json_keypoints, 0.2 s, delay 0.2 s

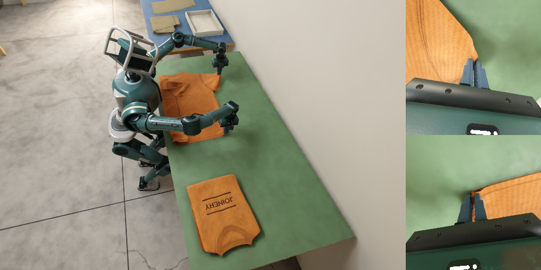R 545 -201 835, -5 -1 -100, -99 -13 5, 7. L 590 323 872, 0 1 -100, 99 11 0, 5. Base. Camera 249 -1042 1943, 11 59 -80, 99 -13 3
{"right": {"points": [550.7, -199.5, 955.0, 558.1, -199.1, 834.5, 531.6, -202.6, 835.8]}, "left": {"points": [590.1, 322.1, 992.4, 602.5, 324.7, 872.4, 577.7, 322.0, 872.4]}, "base": [0.0, 0.0, 0.000]}

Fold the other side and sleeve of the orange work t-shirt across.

{"right": {"points": [532.7, -202.9, 979.2, 545.1, -201.4, 859.1, 517.6, -205.1, 859.4]}, "left": {"points": [550.6, 316.6, 1056.4, 567.8, 319.9, 936.9, 541.1, 317.0, 936.0]}}
